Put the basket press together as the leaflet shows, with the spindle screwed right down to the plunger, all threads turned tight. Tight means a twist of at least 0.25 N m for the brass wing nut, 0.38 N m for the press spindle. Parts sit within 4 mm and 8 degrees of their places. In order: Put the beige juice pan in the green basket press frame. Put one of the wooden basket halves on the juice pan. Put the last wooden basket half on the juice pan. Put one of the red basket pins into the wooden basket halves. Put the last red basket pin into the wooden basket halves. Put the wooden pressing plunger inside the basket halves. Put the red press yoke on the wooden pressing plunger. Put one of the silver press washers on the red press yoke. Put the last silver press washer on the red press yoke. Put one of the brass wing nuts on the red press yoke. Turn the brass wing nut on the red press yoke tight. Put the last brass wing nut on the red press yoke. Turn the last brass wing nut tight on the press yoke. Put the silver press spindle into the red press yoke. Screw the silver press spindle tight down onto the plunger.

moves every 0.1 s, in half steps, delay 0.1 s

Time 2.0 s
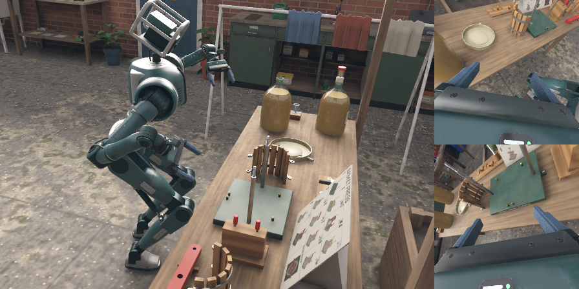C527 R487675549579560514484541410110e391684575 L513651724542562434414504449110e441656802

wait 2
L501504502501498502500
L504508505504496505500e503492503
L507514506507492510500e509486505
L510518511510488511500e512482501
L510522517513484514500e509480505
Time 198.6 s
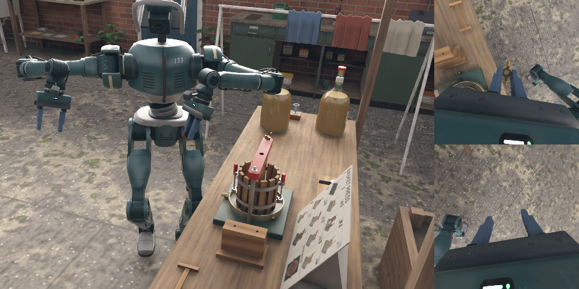C527 R357645545489591461422468446060e311613617 L480643545469590471432500573018e556609605

B527467554
B528466557
B529465559
B530464560
B531463560
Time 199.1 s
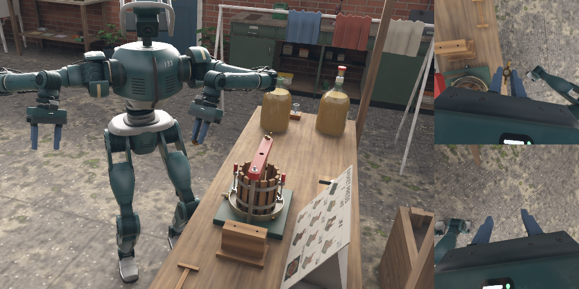C527 R367645515497592460433468433060e309613572 L488643537475590466420500559018e550609611

B531463561
B532462563
B531463563
B531463562
B531462562
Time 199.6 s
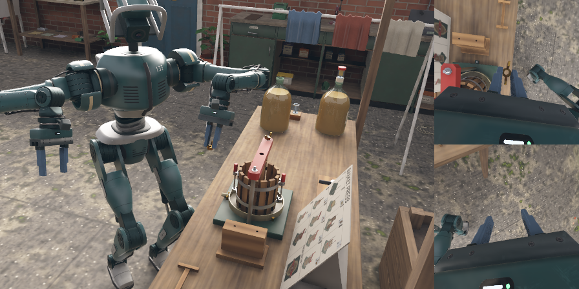C527 R390645476507592460453468418060e317613521 L501643529484590460407500537018e543609616

B531463561
L500500500 B530464560
B530464559
B529465557
B527467555
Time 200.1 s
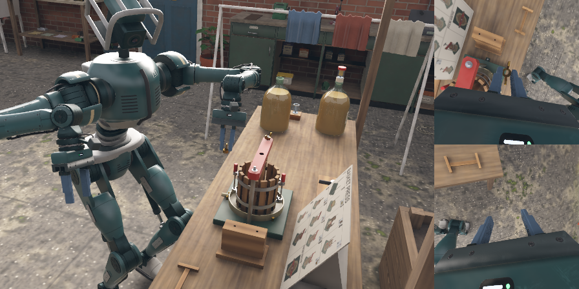C527 R419645448516592463473468409060e338613475 L515643525494590458401500514018e535609619

B526468553
B525470550
B523472547
B522473545
B520475541
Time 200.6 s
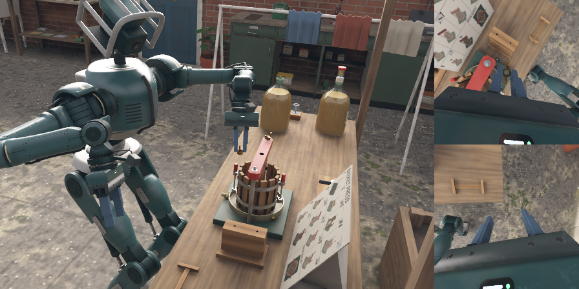C527 R448645430523592467492468406060e363613440 L527643524502590457400500495018e528609621

B518476537
B516479533
B514482530
B513484526
B511486522
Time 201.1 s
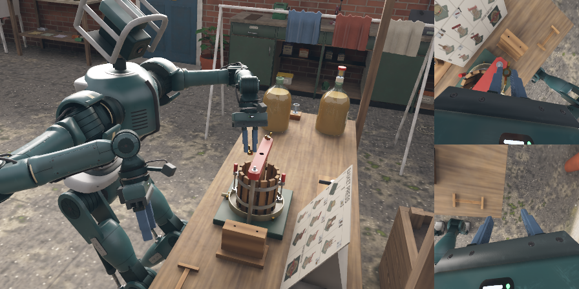C527 R469645420527592470505468405060e384613419 L535643525508590458402500481018e523609621

B508489517
B505493512
B504495508
hold
hold
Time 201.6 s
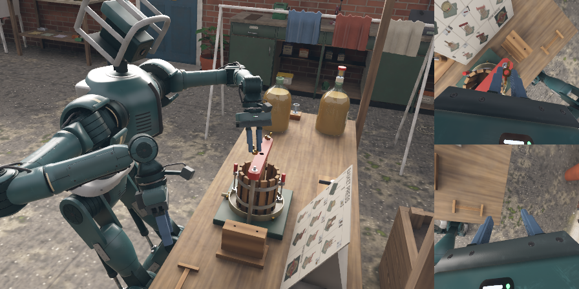C527 R479645418529591472510468406060e394613411 L538643526511590459403500475018e521609620

hold
hold
hold
L511522504500502500500
L519540507500504500500
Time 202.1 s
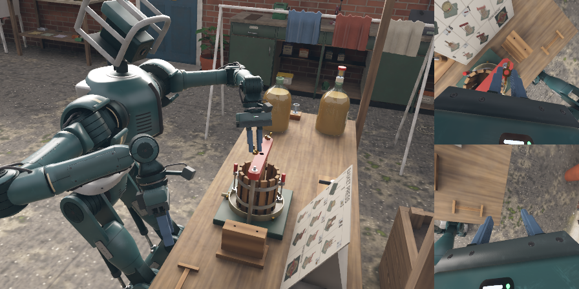C527 R480645417529591472511468406060e394613411 L538643526511590459403500475018e521609620

L514532507
hold
hold
hold
hold
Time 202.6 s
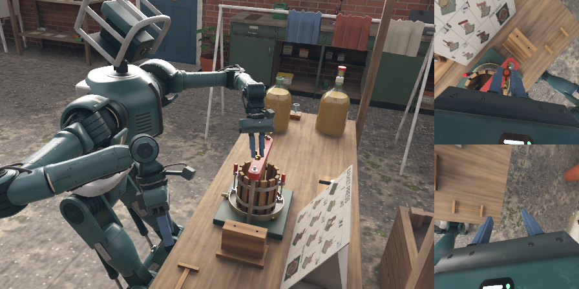C527 R480645417529591472511468406060e394613411 L541649527510591459403500477018e521612621

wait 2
L494506483
L488512470501500502500
L489514476
L495512489
hold
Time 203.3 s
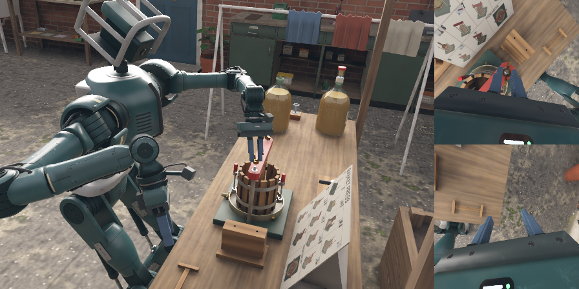C527 R480645417529592472510468406060e394613411 L539651522509591459403499477018e522612618

hold
hold
L500502500
L500506500
L500510500
L500512500
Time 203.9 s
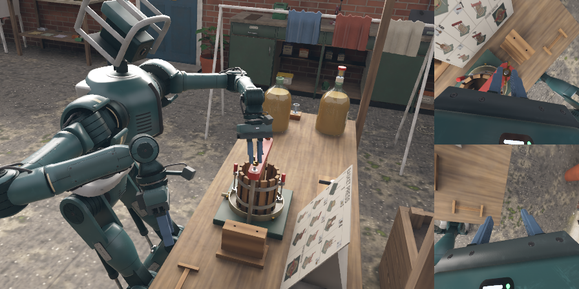C527 R480645417529591472511468406060e394613411 L539652522509591459403499476018e522613617

L500512500
L500510500
L498514501
L499518503
L502514499
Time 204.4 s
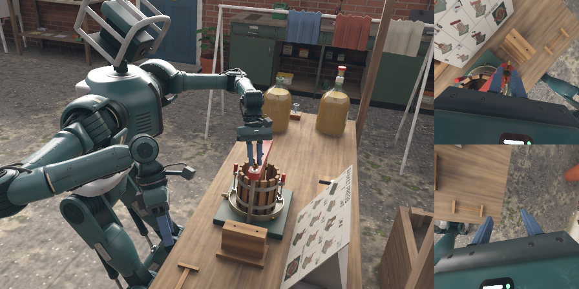C527 R480645417529591472511468406060e394613411 L539655522509591459403499477018e522614618

L502514499
L500500500
hold
hold
hold
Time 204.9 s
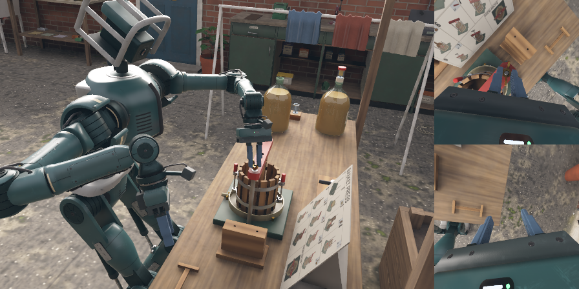C527 R480645417529592472511468406060e394613411 L539656522509591459403500477018e522615618

hold
hold
L500500500500500500540
hold
hold
hold
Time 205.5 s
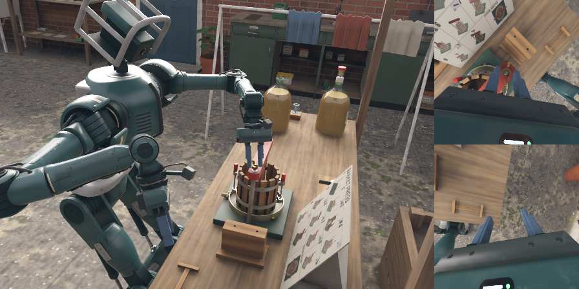C527 R480645417529591472511468406060e394613411 L539656522509591459403500477032e522615618

hold
hold
L503498503504500500500
L514494520517500503500
L523490536531500505500
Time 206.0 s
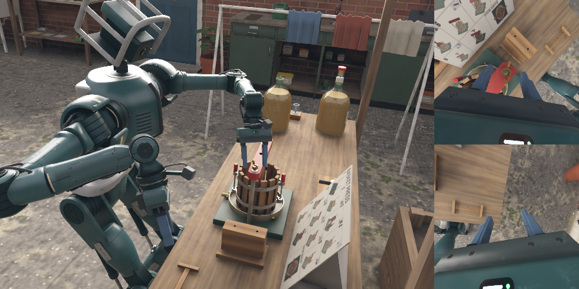C527 R480645417529591472511468406060e394613411 L539655523509591460403500477058e522614617

L530492541536500507500
L535498532537500509500
L543500513539500508500
L548500493536498506500
L537500470519496502500
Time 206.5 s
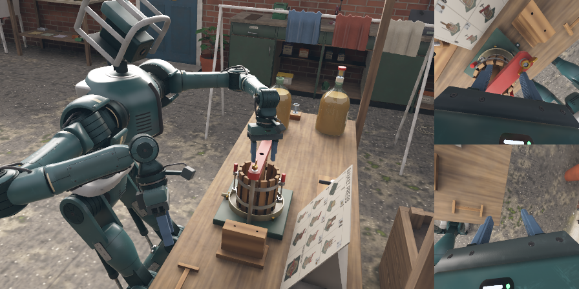C527 R479644417529591472510468406060e394613411 L548654530502600491403499477059e524608606

L522500457506494499500
L501500451501494497500
L483500455499494498500
L467502471500494500500
L457502493500494500500
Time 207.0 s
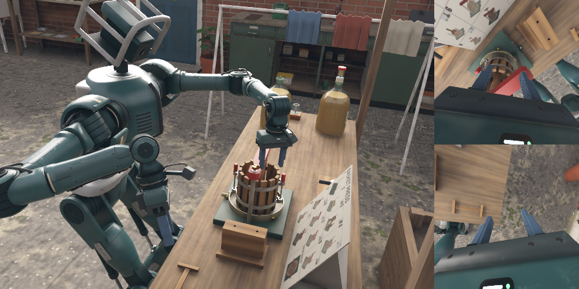C527 R480645417529591472511468406060e394613411 L551654520500600500404500472058e525606589

L457502516498492501500
L463500535498492501500
L478500548500494500500
L496500553501494502500
L517500547501494502500
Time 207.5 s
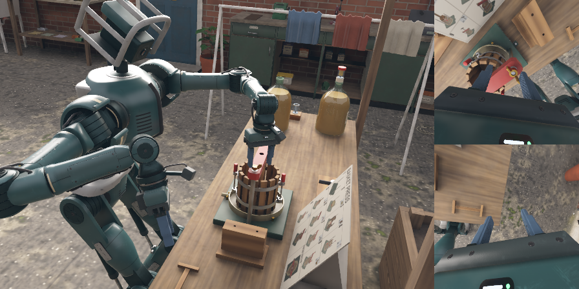C527 R480645417529592472511468406060e394613411 L542654525501600500406501466058e525606597

L534502531500494500500
L544502508500494500500
L545500488500492500500
L535500466502492499500
L519500451502494499500
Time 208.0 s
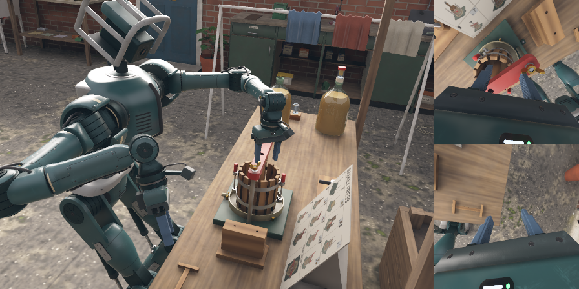C527 R480645417529591472510468406060e394613411 L550655530500600499408499460058e525607600

L497500451499494498500
L479500459499492498500
L462500480499492498500
L453500500500494500500
L455500523498494501500
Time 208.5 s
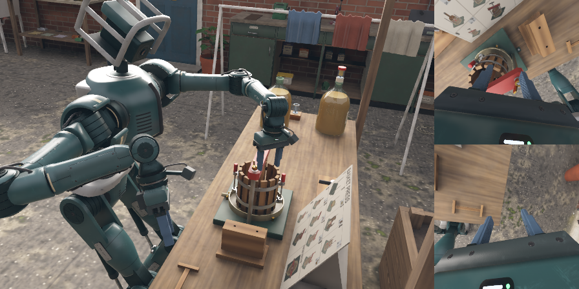C527 R480645417529591472511468406060e394613411 L548655521500600500411501455057e525606591

L465500538498494501500
L482502552501494502500
L502502552503494501500
L523500540501494502500
L539500522500492500500
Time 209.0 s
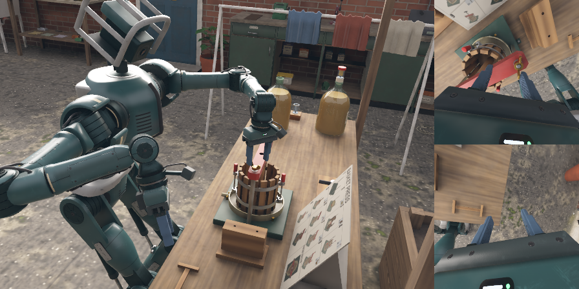C527 R480645417529591472511468406060e394613411 L541655530500600500414500449058e525607602

L546500499502492499500
L545500479502494499500
L532500461500494500500
L513500452499492498500
L490500454499492498500
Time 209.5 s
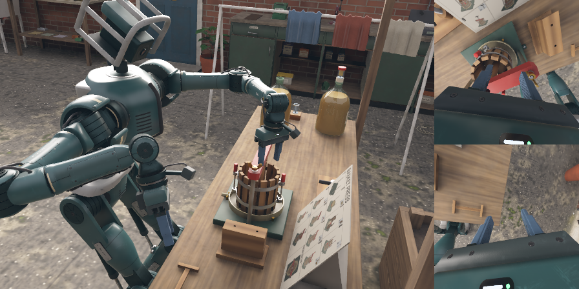C527 R480645417529591472510468406060e394613411 L551655529499600500417500444058e525607598

L471500467499494498500
L458500486500494500500
L452500507500494500500
L455500527498494501500
L467500542498494501500e498498554
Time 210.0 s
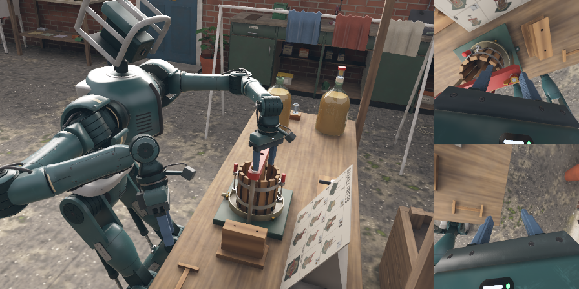C527 R480645417529592472511468406060e394613411 L544655523501600501421501439057e525607594

L487502552501492502500e497492550
L507502549501494502500e496496544
L529500533501494502500e498502521
L542500516503494501500
L548502493502492499500
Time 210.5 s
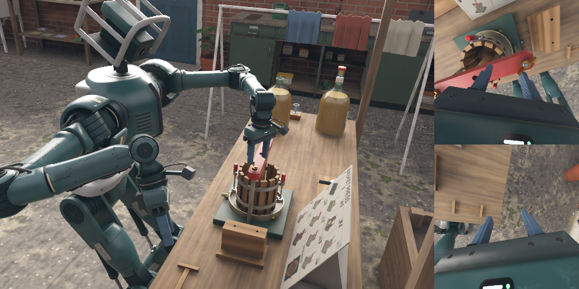C527 R480644417529591472510468406060e394613411 L542655533500600500425500434059e524606605

L542502472500492500500
L527502459500494500500
L507500453499494498500
L483500459499492498500
L468500473499492498500
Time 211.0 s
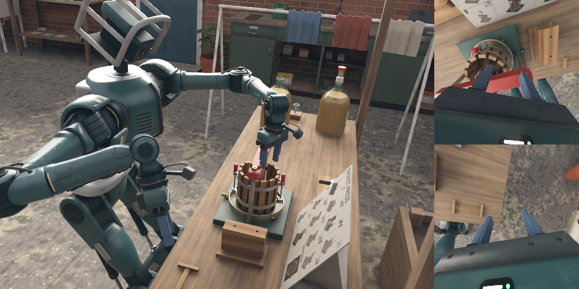C527 R480645417529591472511468406060e394613411 L551655526499600500429500430058e525606596

L455500492499494498500
L450500512500494500500
L457500531498494501500
L468502535498494501500
L486504498
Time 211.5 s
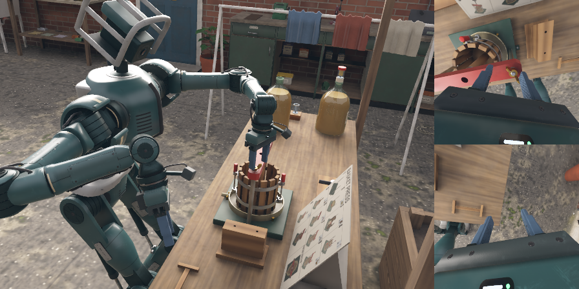C527 R480645417529592472511468406060e394613411 L541655526501600500434500425058e525606599

L501504460501500502478
L505508463
L501510488
hold
L501502502
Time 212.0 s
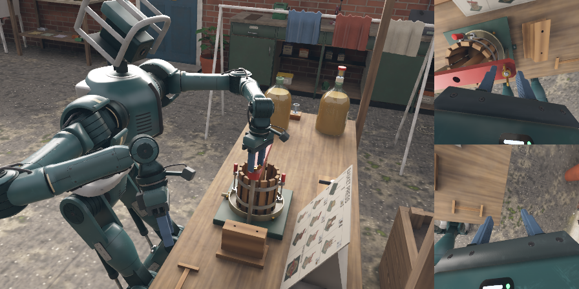C527 R480645417529592472510468406060e394613411 L539657522500600500435500424042e525607595

hold
hold
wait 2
L500500500500500500464
hold
hold
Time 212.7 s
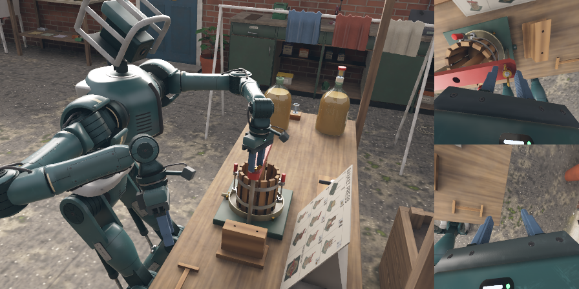C527 R480645417529591472511468406060e394613411 L539657522500600500435500424036e525607595

hold
hold
hold
L501500502502508499500
L501500502502542499500
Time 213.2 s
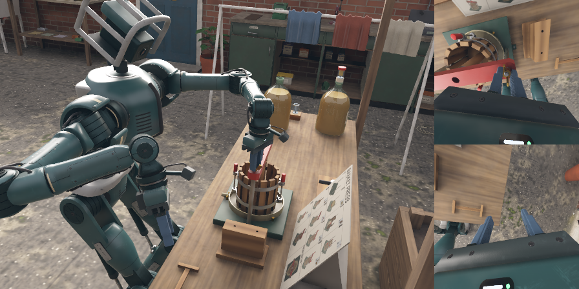C527 R480645417529591472510468406060e394613411 L539657522500600500435500424017e525607595

L501500502501576502500
L501500502501590502500
L503500503501592502500
L503500503501592502500
L503500503500588500500
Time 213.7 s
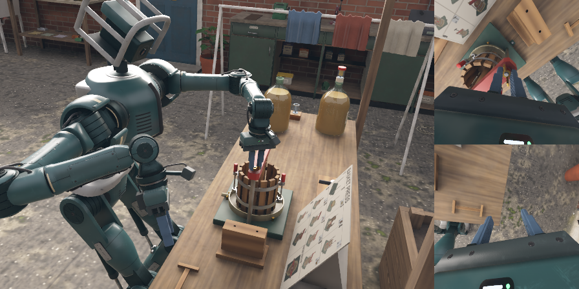C527 R480645417529591472510468406060e394613411 L539657522500600500402500479017e525608595

L503500503500572500500
L503500503500554500500
L505500502502548499500
L505500502502548499500
L504500500500548500500
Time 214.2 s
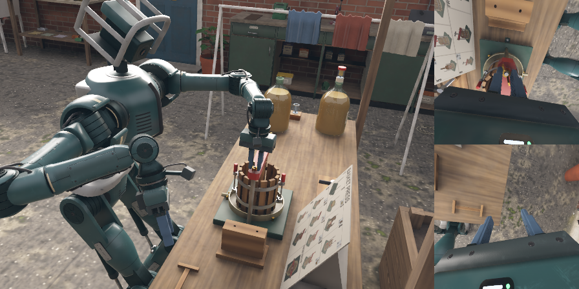C527 R480645417529591472511468406060e394613411 L539657522500600500408500540018e525608595

L504500500500546500500
L504500500500534500500
L504500500499524498500
L504500500499520498500
L500500500500496500500
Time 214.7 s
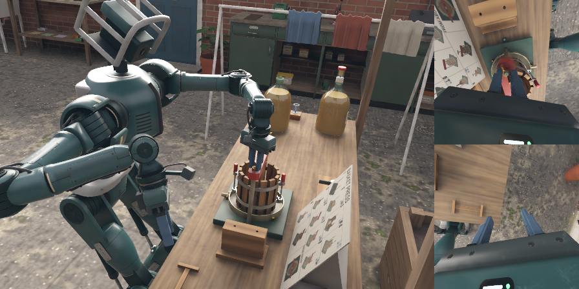C527 R479645417529591472510468406060e394613411 L539657522500600500426499567018e525608595

hold
hold
hold
hold
L500500500500500500522
hold
